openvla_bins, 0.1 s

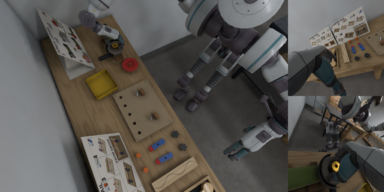R -200 -352 1114, 1 38 92, 99 10 -5, 49, tips 22 23 153, 34 92 155, 9 93 155. L 418 205 729, -1 39 92, 72 -63 28, 119, tips 21 14 152, 30 -130 154, 6 -130 154. Base. Camera 1868, 1 -39 -92

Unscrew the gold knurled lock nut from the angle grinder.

129 128 128 126 145 167 105 128 128 128 128 128 128 128 128 128 128 128 128 128 128 128 255 128 128 128 128 128 128 128 128 128 128 128 128
